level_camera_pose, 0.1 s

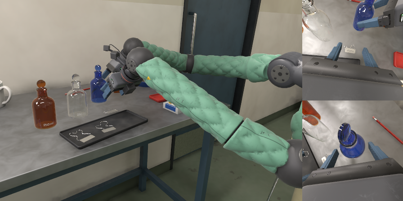R -196 307 973, -62 74 -26, -38 0 92, 92. L -123 295 841, -47 71 53, 75 0 66, 63. Camera 376, 2 35 94, 100 -5 0
R451577493438574474462500592092 L469574460453571553575500566063

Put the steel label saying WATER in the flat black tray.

R448580492437573474462500592085 L469577461
